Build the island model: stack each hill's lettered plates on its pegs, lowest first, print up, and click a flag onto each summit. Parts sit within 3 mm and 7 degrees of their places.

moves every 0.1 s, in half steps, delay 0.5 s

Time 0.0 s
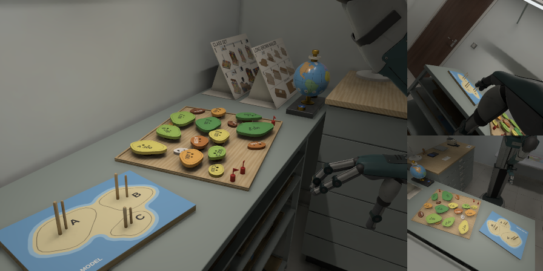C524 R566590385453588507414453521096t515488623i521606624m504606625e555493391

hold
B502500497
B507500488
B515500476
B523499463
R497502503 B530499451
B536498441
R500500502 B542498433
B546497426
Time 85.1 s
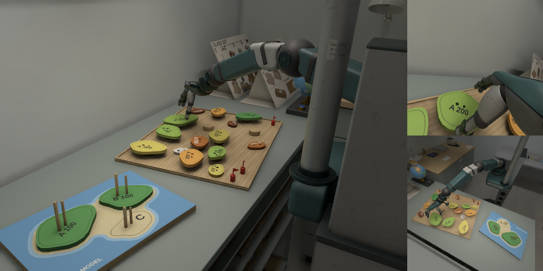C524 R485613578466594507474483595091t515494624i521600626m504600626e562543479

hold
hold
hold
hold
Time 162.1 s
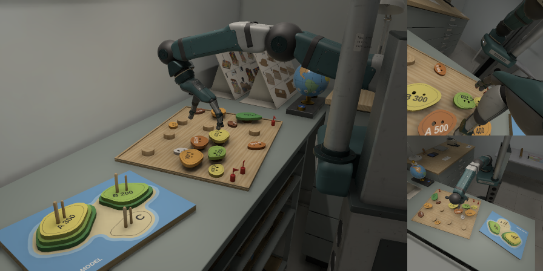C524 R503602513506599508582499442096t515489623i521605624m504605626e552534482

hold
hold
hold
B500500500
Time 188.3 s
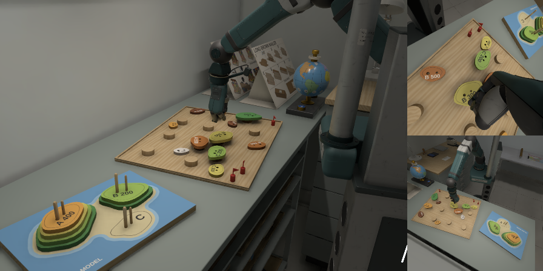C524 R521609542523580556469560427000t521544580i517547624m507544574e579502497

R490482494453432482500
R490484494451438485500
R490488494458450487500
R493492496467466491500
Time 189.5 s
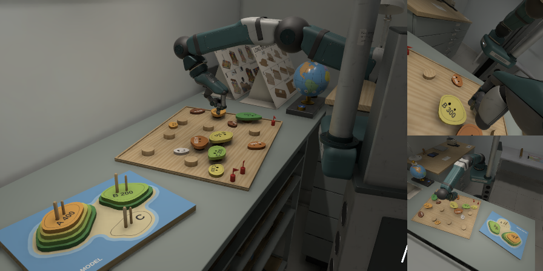C524 R516601537507599507580499439000t521544580i517547624m507544574e563532504

Rt497488530i497542503m498512524
Rt497461541i497570492m497546540
Rt496432525i504566483m498577530
Rt494432500i504544481m498574509
Rt496454486i504520487m501546493
Rt497480487i503509492
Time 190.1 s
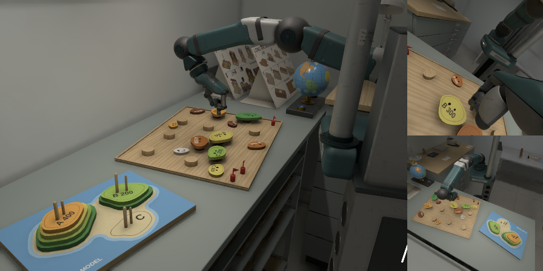C524 R516601537508599507580499439000t521544585i517553626m506544577e563532504

Rt501491492
hold
Rt502503503i501492506m500495505
Rt501512510i501488510m500489510
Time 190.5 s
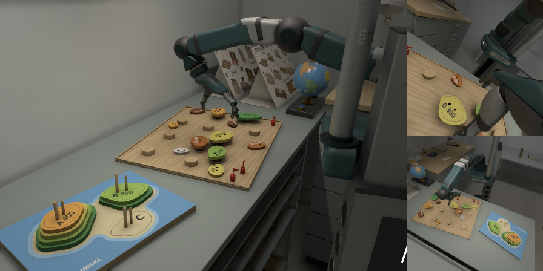C524 R516601537507599507580499439096t515477617i518623613m503621613e563532504

Ri500488509m500488509
Rt500511507i500488509m500487509
Ri500487508m500487508
Rt500504502i500487507m500488507
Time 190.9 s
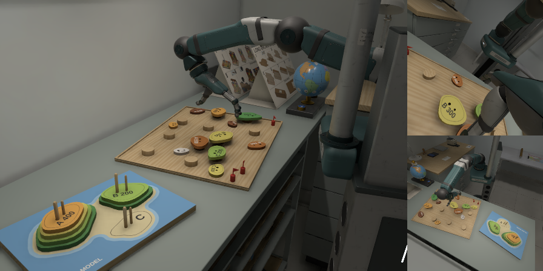C524 R516601537507599507580499439096t515464607i521629608m504630608e563532504

Rt500504502m500488504
Rt500505503i500494502m500495501
Rt500508504i500495501m500494500
Rt500509504m500497500
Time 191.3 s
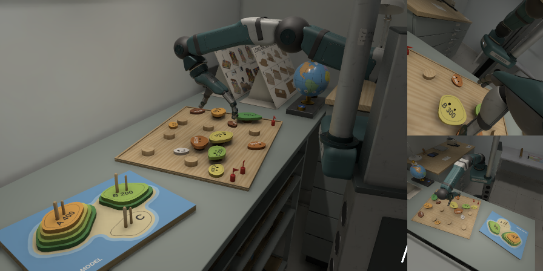C524 R516601537507599507580499439096t515477617i521615620m504615620e563532504

Rt500502500m500499500
Rt500508502i500494501m500496501
Rt500502501i500501500m500499500
Rt500504502
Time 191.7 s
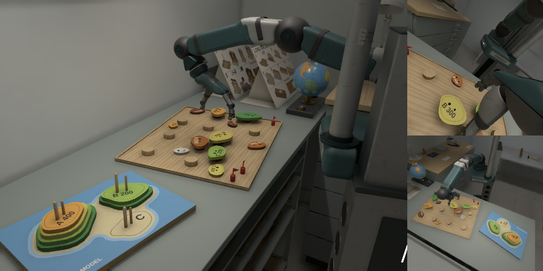C524 R516601537507599507580499439096t515483620i521602625m504603625e563532504

Rt500499500i500499500m500499500
Rt500509501i500491501m500496500
Rt500502500i500501499m500501500
hold
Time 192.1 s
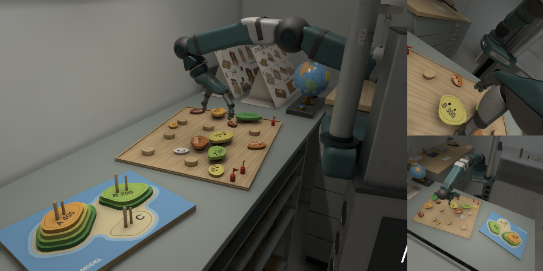C524 R516601537507599507580499439093t515490623i521597626m504599626e563532504

Ri500506499
hold
hold
R510524510501506498500
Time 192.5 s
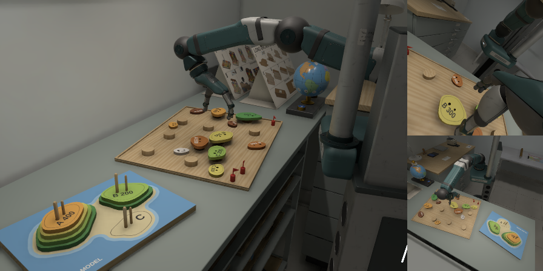C524 R516601537507599507580499439086t515495625i521594627m504597625e563532504

R521550520503512497500
R523566521503512497500
R516564515504508499500
R508560506
R503556503502502500500
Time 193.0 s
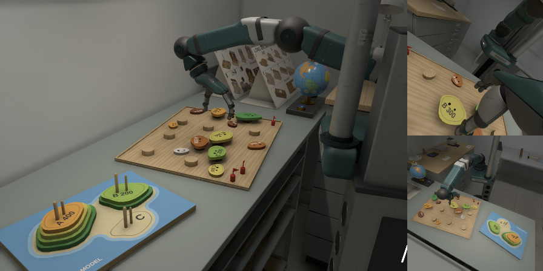C524 R516601537507599507580499439092t515494624i521600625m504600625e563532504

R502552501
R500546500
R500528500
R500510500
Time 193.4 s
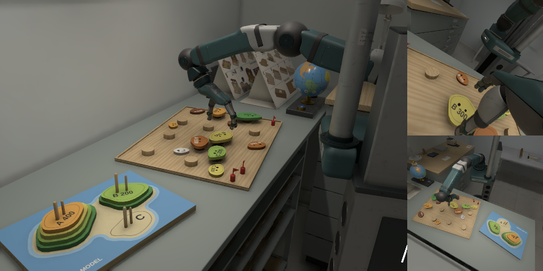C524 R520613540510599509575499434092t515494624i521600625m504600625e563536507

hold
R502498500500500500500
Rt500507500i500494500m500494500
R500500500t500513500i500488500m500488500
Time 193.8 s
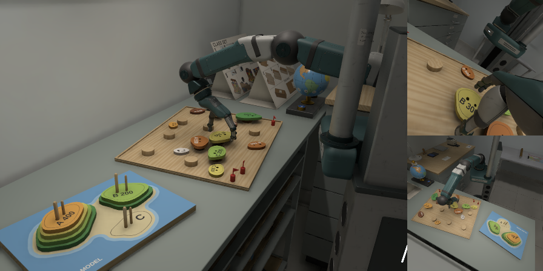C524 R520624541510599509574499433092t515494624i521600625m504600625e562542508

Rt500512500i500489500m500488500
Rt500512500i500489500m500488500
Rt500503500i500499500m499500500
Rt500512500i500494500m500499499
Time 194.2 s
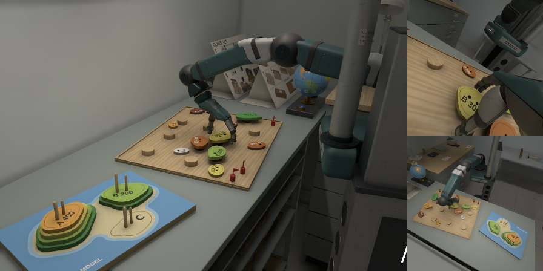C524 R520625541510599510574499433092t515494624i521600625m504600625e562543508

Rt501522499i500489500m500497499
Rt501523499i499486500m500494500
Rt502524498i499483500m500491500
Ri499483499
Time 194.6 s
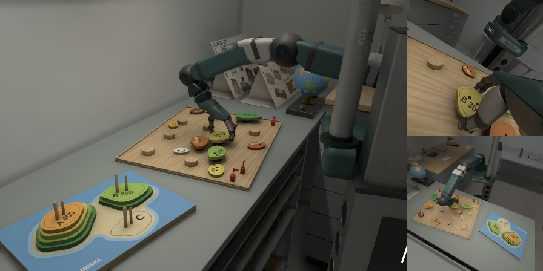C524 R520625541510599510574499433070t515504624i521589625m504589625e562543508

Rm501491499
hold
hold
R500474500504504501500
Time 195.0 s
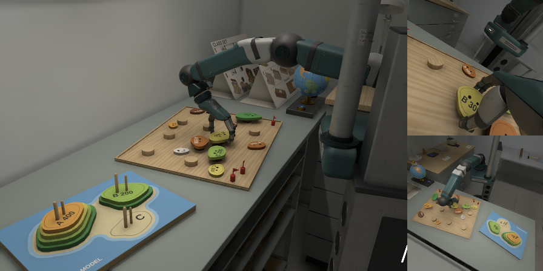C524 R520625541510599510574499433068t515507624i521589625m504589625e562543508

R498452500511510502500
R492452500525526502500
R488470501537540502500
R482482502544554504500
R480486503549564507500
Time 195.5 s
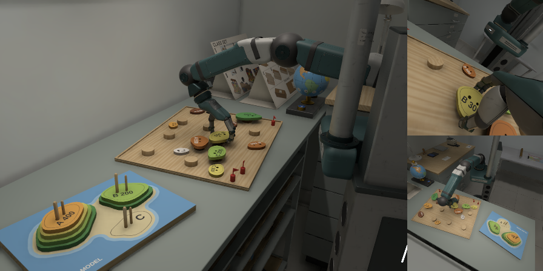C524 R520625541510599510574499433067t515506625i521589625m504588625e562543508

R480488503548570512500
R481488505544574514500
R481486508539576516500
R480486511535576519500
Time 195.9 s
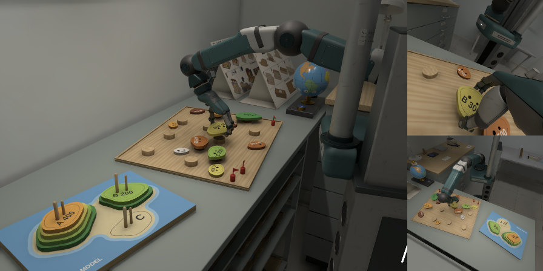C524 R519617541511597523562511422067t515506625i521588625m504588625e564534506

R480486511532578521500
R482486510526578523500
R482486510522580526500
R482486510518580527500
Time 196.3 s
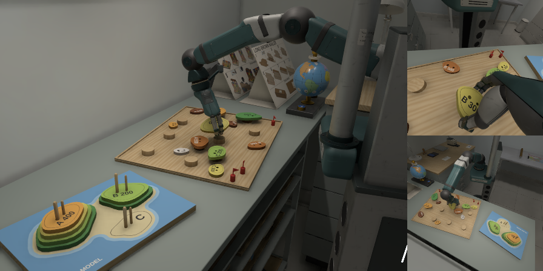C524 R515615543522586546519542411067t515506625i521589625m504588625e566525503

R482484510515580529500
R482484512512580532500
R482484512508578533500
R484484512504578536500
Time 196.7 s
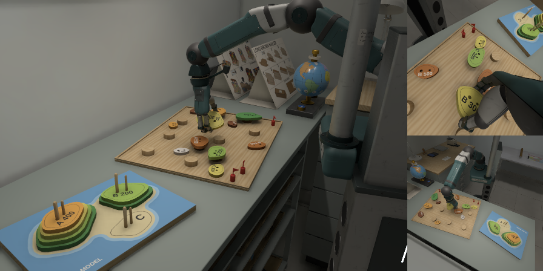C524 R511612544535580549472559424067t515506625i521589625m504588625e569518501

R486484511501578539500
R488484511497576540500
R488484511495574542500
R488484511492572545500
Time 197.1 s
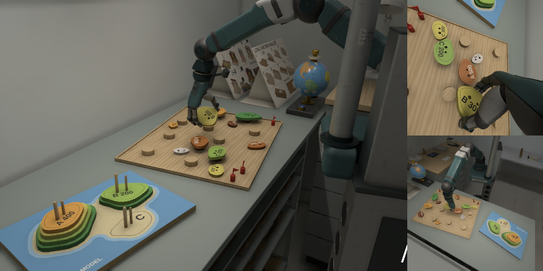C524 R507609546544583534423554467067t515506625i521589625m504588625e573511500

R490484510490570545500
R492486510488564544500
R494490508488550538500
R495494505490536529500
